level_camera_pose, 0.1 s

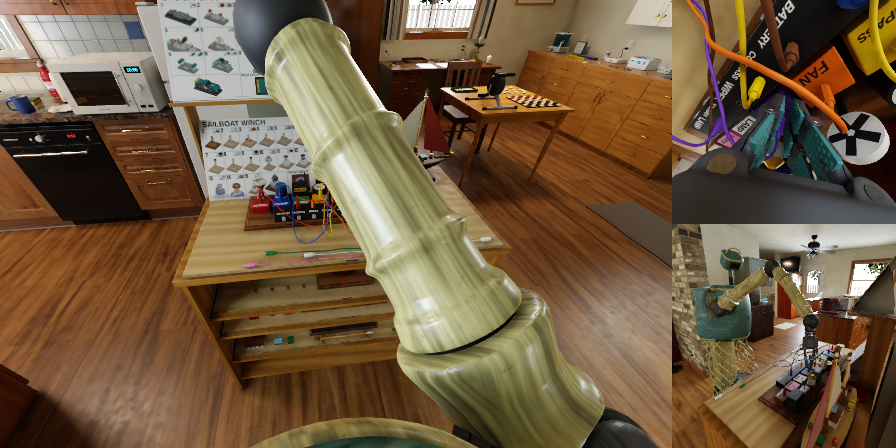R 65 527 838, 27 94 22, -61 -1 79, 11. Base. Head -29 39. Camera 620, 0 64 77, 100 0 0
R516632460527594522439499579011 B500500500 E500500

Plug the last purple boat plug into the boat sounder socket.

R516633460526594521439499579000
